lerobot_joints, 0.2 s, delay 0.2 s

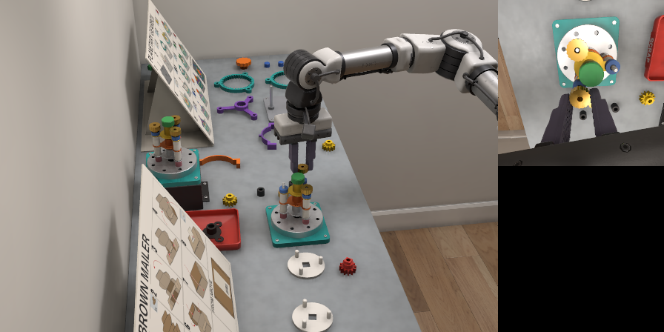R joints 84 100 -83 103 -79 94 -79, 659 -258 941, 1 0 -100, 99 16 1, 23. Torso joints 580. Base. Camera 900 930 1740, -9 -83 -55, -99 12 -3
{"j1.pos": 84.3, "j2.pos": 100.0, "j3.pos": -82.7, "j4.pos": 103.3, "j5.pos": -78.7, "j6.pos": 94.4, "j7.pos": -79.1, "grip.pos": 21, "t1.pos": 580.4, "forward.pos": 0.0, "left.pos": 0.0, "turn_left.pos": 0.0}

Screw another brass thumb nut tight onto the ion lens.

{"j1.pos": 84.6, "j2.pos": 99.2, "j3.pos": -83.7, "j4.pos": 104.0, "j5.pos": -79.7, "j6.pos": 93.5, "j7.pos": -78.9, "grip.pos": 0, "t1.pos": 580.4, "forward.pos": 0.0, "left.pos": 0.0, "turn_left.pos": 0.0}
